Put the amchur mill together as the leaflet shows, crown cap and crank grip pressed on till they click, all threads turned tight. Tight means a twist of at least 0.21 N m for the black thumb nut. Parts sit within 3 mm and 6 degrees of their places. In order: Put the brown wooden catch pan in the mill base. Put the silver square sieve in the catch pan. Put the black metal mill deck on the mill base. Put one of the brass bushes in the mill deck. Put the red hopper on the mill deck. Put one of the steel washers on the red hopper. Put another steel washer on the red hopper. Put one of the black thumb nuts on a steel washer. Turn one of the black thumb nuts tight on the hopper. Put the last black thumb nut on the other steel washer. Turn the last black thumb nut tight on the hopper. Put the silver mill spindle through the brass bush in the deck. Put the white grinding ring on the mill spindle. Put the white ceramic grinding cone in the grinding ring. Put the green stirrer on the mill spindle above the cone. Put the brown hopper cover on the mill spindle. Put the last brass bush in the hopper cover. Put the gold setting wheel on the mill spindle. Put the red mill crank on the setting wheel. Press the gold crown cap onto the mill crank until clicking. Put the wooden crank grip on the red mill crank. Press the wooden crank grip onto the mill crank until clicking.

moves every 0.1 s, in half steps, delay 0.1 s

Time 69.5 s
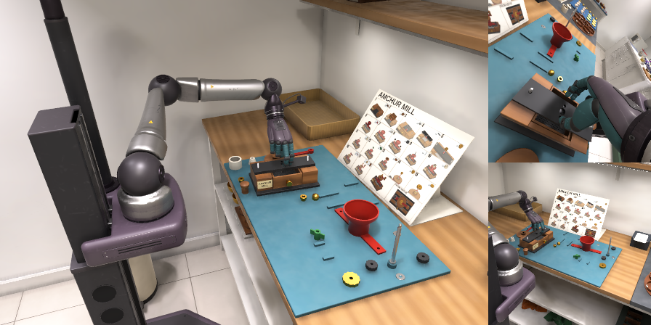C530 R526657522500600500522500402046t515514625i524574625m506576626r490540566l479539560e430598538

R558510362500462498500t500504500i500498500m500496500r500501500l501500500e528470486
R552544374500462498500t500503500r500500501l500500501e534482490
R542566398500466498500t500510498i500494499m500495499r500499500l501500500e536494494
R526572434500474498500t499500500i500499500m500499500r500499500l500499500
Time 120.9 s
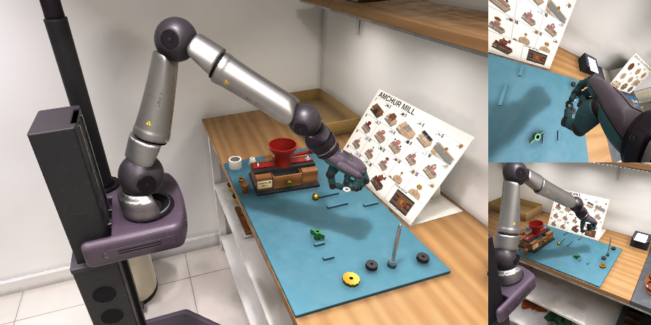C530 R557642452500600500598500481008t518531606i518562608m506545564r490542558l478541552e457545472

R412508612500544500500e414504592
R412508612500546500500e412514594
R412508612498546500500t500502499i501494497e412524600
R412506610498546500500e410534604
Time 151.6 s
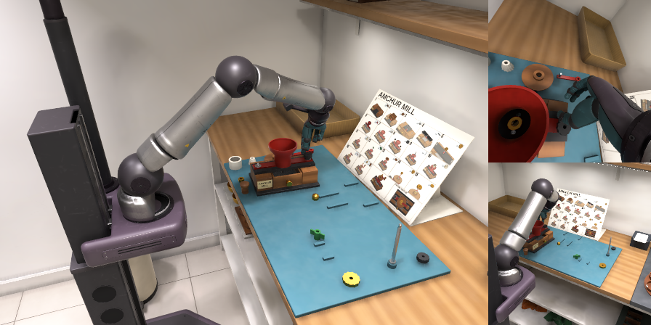C530 R546659541484598488514514598029t522527624i524570625m506570625r490540565l479539559e491568470

Rt496498500
Rt499496501
Rt501495501
Rr500500501
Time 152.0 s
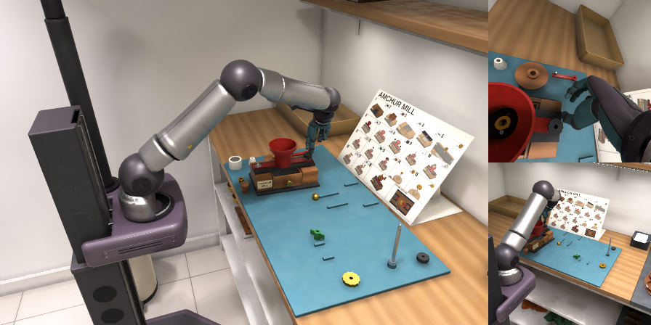C530 R550659541485598488514514598030t514526624i524570625m506570625r490540565l479539559e493571471

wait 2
R498498492
R500498488
R500498484
R500498482
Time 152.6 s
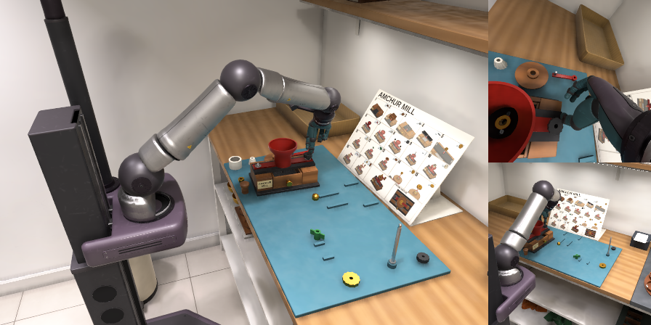C530 R550659541485598488514514598031t515524624i524570625m506570625r490540566l479539559e493570470

R502498480
R502500480t500495501
R504500480t500493501
R502500480t501492501
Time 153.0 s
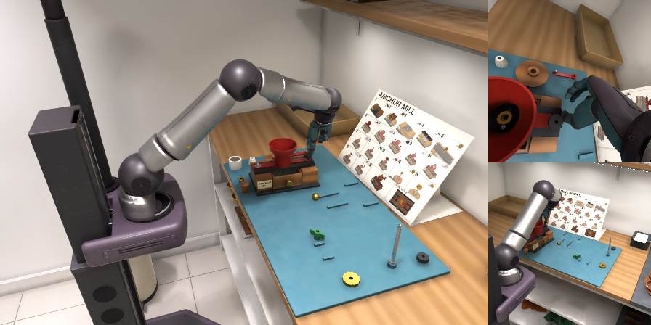C530 R551659539485598488514514598027t514528623i524570625m506570625r490540566l479539559e492570469

R500500480t501491501
R498500478
R496500478t502491502
R492500480t503492502
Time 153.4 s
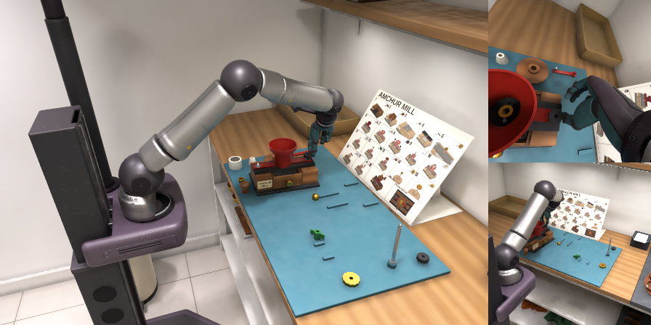C530 R551659537485598488514514598030t513525624i524570625m506570625r490540566l479539559e493570468

R490500482
R488500484t505496500
R486498486t505498500
R484498488t505500500
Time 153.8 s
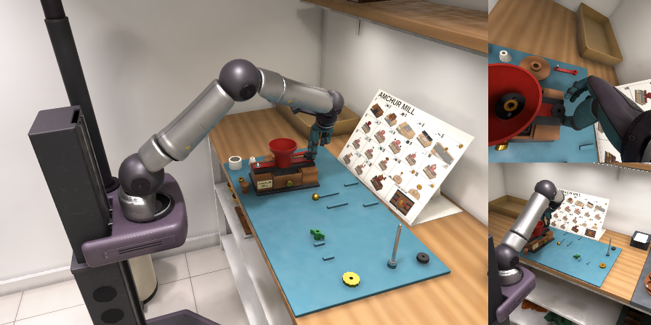C530 R551659534485598488514514598037t513519625i524570625m506570625r490540566l479539559e492569466

R482498490t505501500
R482498494t504503500
R484498496t502505499
R484498498t501506499
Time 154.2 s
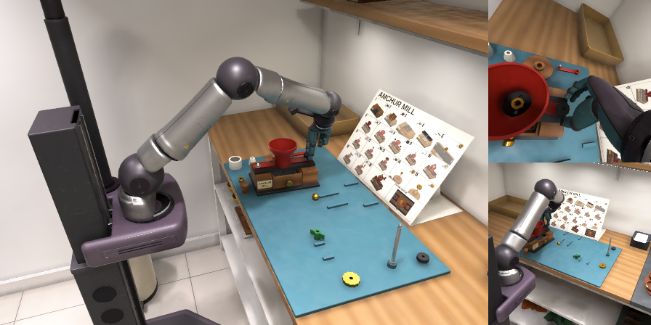C530 R549659532485598488514514598038t517517625i524570625m506570625r490540566l479539559e491567465

R484498500t501506499
R482498504t502507499
R482498506
R482498510t502508499
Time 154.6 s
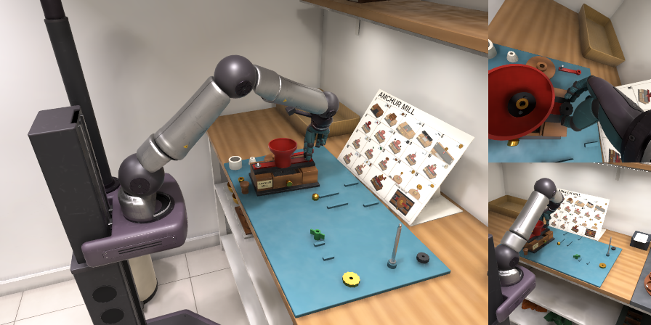C530 R546659532485598488514514598036t515519625i524570625m506570625r490540566l479539559e490566464

R484498512
R486498514t502509499
R490498516t502510499
R492498518t501510499
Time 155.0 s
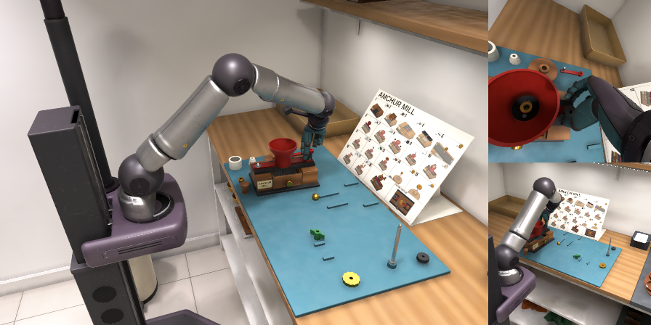C530 R544659533484598488514514598036t516520625i524570625m506570625r490540566l479539559e489565465

R496498518t499510499
R498498518
R502496516t496508499
R506496516t495506499
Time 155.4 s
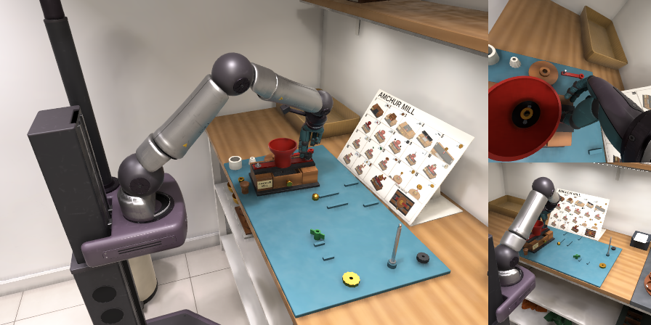C530 R543659536484598488514514598030t519525625i524570625m506570625r490540566l479539559e489565466

R508498514t495504499
R510498512t494502499
R512500510t494499499
R514498506t493498499
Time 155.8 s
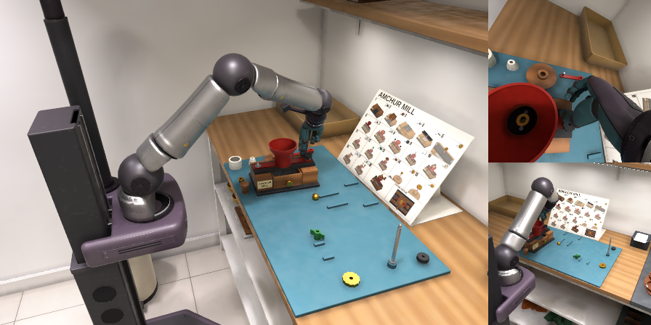C530 R543659539484598488514514598026t518530624i524570625m506570625r490540566l479539559e489566468

R516500504t494496500
R518498500t494495500
R518500498t495494501
R518500496t495493501
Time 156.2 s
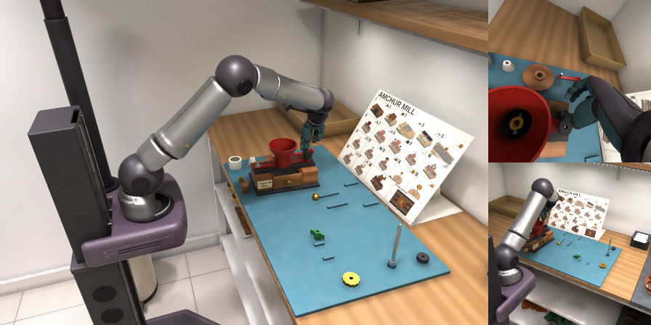C530 R545659541484598488514514598026t516529623i524570625m506570625r490540566l479539559e490567469

R518500492t495492501
R518500490t495492501
R518500488t495491501
R516500484
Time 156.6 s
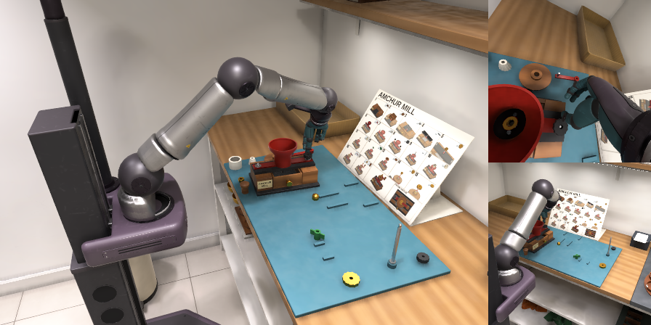C530 R548659541484598488514514598028t515528624i524570625m506570625r490540566l479539559e491569470

R514500482t495490501
R512500480t496489501
R510502478
R508502476t499488501
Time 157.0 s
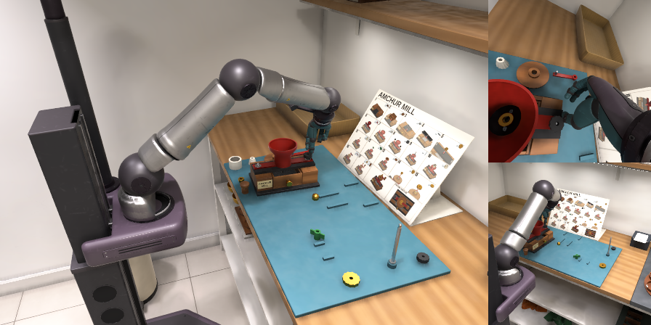C530 R550659540485598488514514598028t512527624i524570625m506570625r490540566l479539559e492570469

R504500480t502493501e500500498
R500498480t504494501
R498498482t505498500
R496498482t504501500
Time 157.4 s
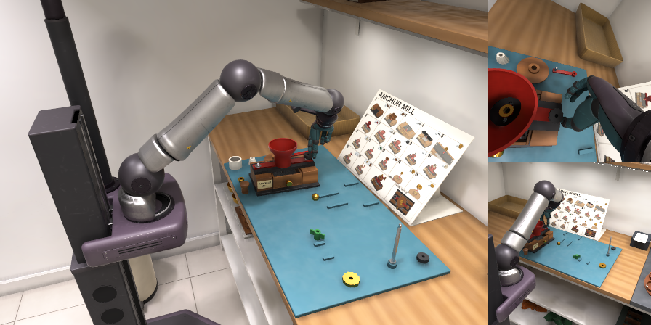C530 R551659536485598488514514598039t511516625i524570625m506570625r490540566l479539559e492570468

R494498482t504503500
R490498484t504503500
R488498486t504504500
R486498488t504503500
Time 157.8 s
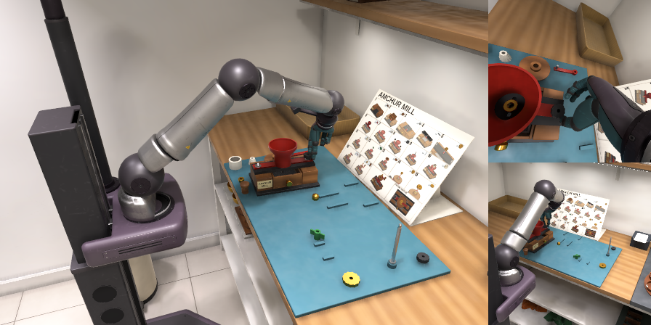C530 R551659534485598488514514598036t513519625i524570625m506570625r490540566l479539559e492569467

R484498490t505502500
R480500492t506501500
R478500494t507501500
R480498498t506503500
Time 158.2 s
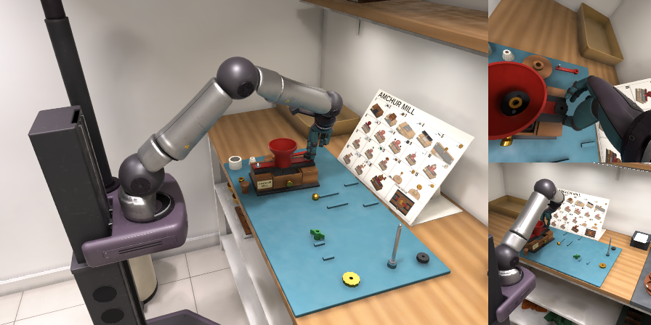C530 R549659532485598488514514598035t514521624i524570625m506570625r490540566l479539559e491567466

R482498502t505504500
R482498504t505505500
R480498508
R482498510t504507499
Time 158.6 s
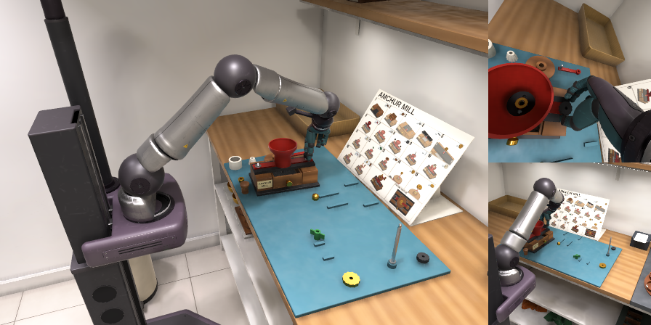C530 R547659532485598488514514598036t516519625i524570625m506570625r490540566l479539559e489566465

R484498512t501507499
R486498514
R486498516t500508499
R490496518t500509498
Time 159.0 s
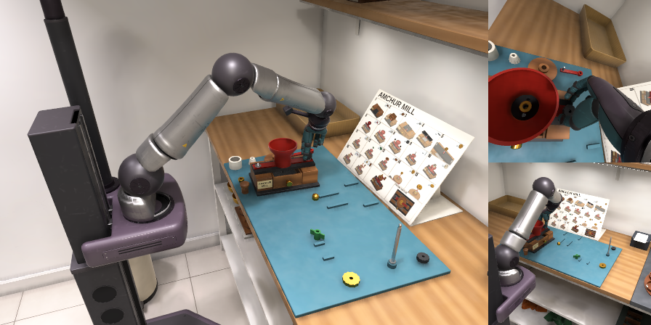C530 R545659533485598488514514598036t518520625i524570625m506570625r490540566l479539559e488565465

R494496516t498509498
R498496514t497507498
R502498516t496506499
R502498516t495506499
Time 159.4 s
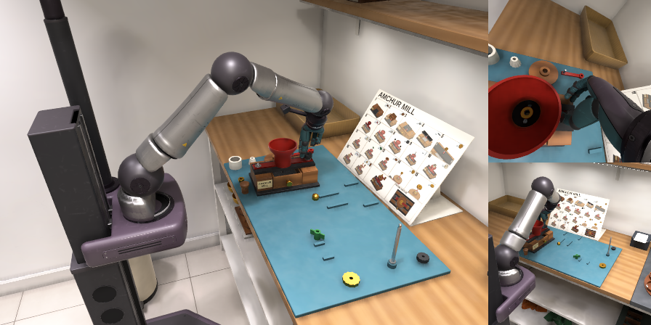C530 R543659535484598488514514598032t519523624i524570625m506570625r490540566l479539559e488565466

R504498514t494507499
hold
Rt493509498
hold
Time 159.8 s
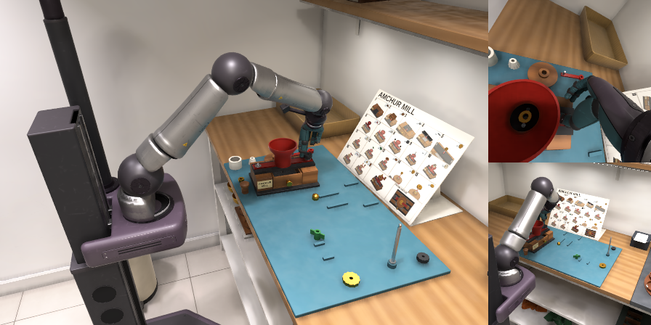C530 R543659537484598488514514598034t519521625i524570625m506570625r490540566l479539559e488565468

Rt492510498
Rt491511498
R504496502
R500496504t491511497
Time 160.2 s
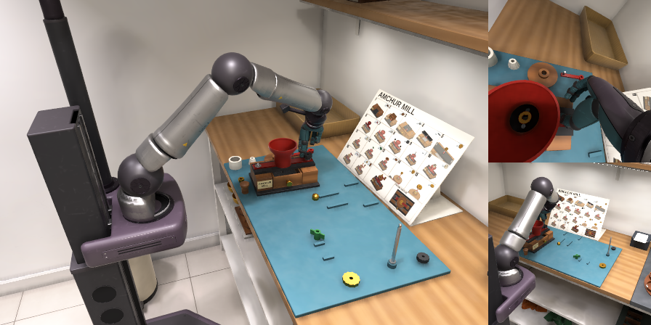C530 R543659537484598488514514598034t518521625i524570625m506570625r490540566l479539559e488565468

R494496506t490511497
R492496498
R492498484
R500498466
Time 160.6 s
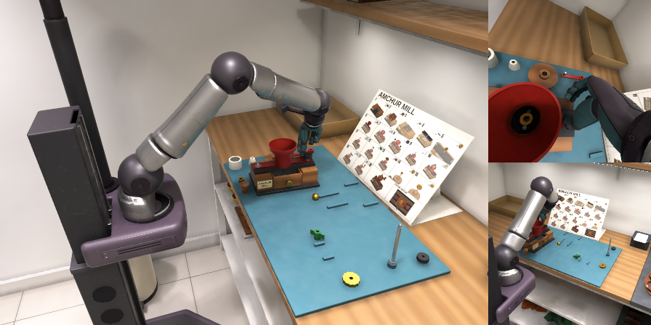C530 R542659538484598488514514598027t513528623i524570625m506570625r490540566l479539559e488565468

R510498456t496499500
R522496456t497493501
R534492458t496486503
R532492466486498492500t494479505
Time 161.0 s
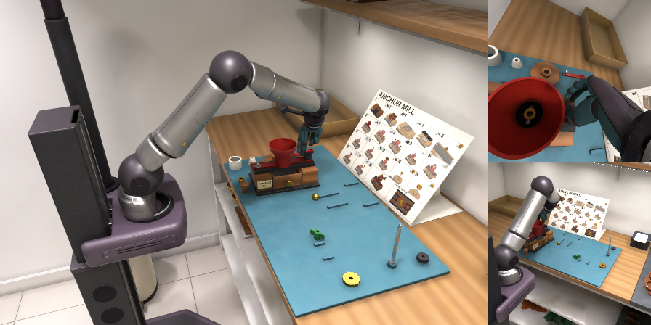C530 R542659535484598488513514598013t515543619i524570625m506570625r490540566l479539559e487564465

R524496476466496478500t492483506i500498500m500498500
R518496484462496476500t491489505i500490500m500490500
R514498492472498480500t491497502i500495500m500495500
Rt496501499i500495500m500499499
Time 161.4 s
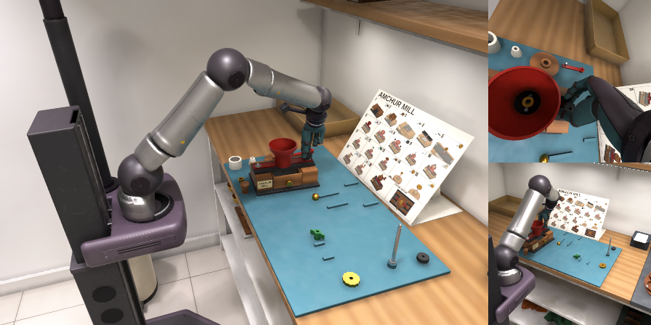C530 R545658530491597477513524596025t519528625i524567625m507569626r490540566l479539559e485562469

Rt498512497i499497499m499495498r500500499
Rt499524492i498491497m499489496r500500497l500501498
Rt501534487i497485495m499483494l501500497
Rt501535486i497485495m499482493r500500497l501501497
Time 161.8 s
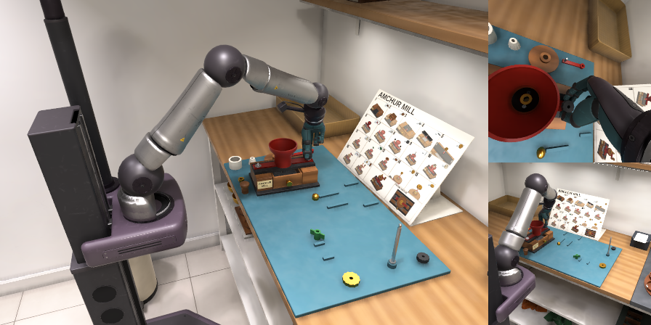C530 R546658530495596471514529595024t518528625i524565626m507568626r490540565l479539559e484562472

Rt501534486r500500497l501501498
Ri498485495r500500497l500500498
Rr500500497l500500498
hold
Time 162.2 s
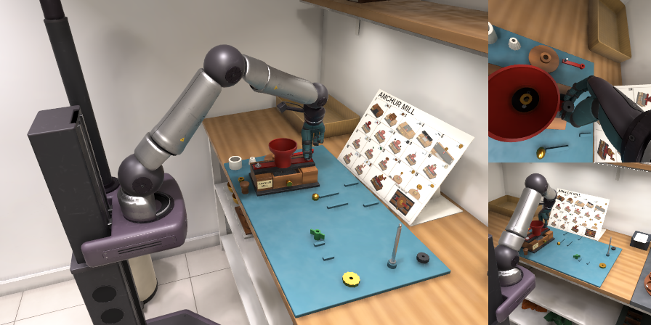C530 R546658530495596472514529595023t518529625i523564625m506568626r491540561l479540556e484562472

Rr500500497l500501498
hold
R504496498498508500500
R504496498498520500500r499501499l500501498
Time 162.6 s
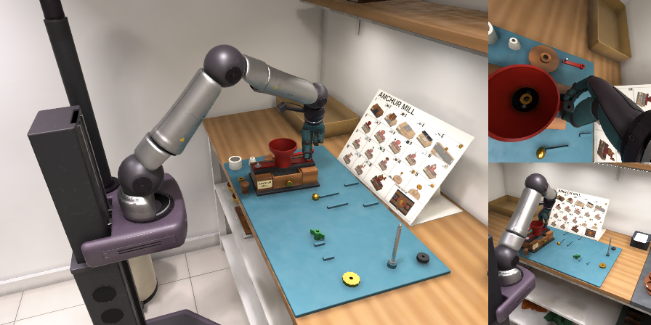C530 R546658530495596472514529595022t518529625i524564625m507568626r491540558l479541553e484562472

R504496498498534500500
R506496496498546498500
R506496496498556498500i498487495r500501499
R508496494498564498500
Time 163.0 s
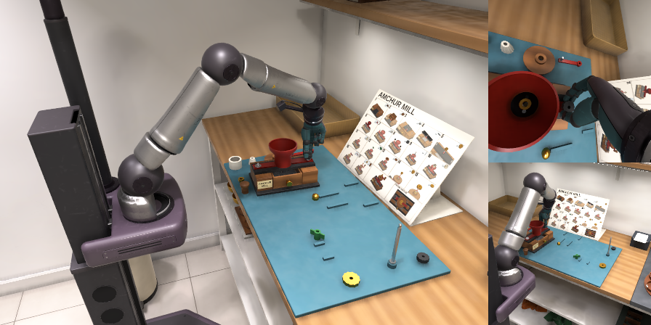C530 R545658531491596472526529592023t517528625i524562625m507569626r490541557l478542551e482560473

R508496494498558500500
R508496492498548500500i498489496m498480492r500502499
R510496490498536498500i498494498m498479491
R510496490498530498500
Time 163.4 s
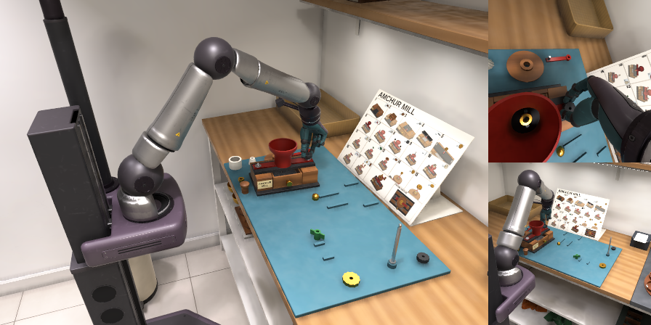C530 R545658531483596477552529581018t519530625i524557623m508570626r490542556l478542551e478558476

R510496488498526498500
R510496488498526500500t498529488m497478491
R510496486496534500500
R512498484496548500500t495525489m497477490
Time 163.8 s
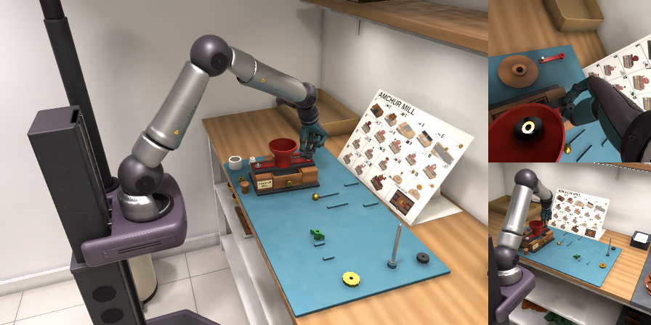C530 R545658532481596480563528572014t522535624i523557623m508570626r490543556l478542551e476557479

R512498482496560500500
R512498480496566498500t495519490i499495498m497481492
R510498478496560500500
R508498478496548500500
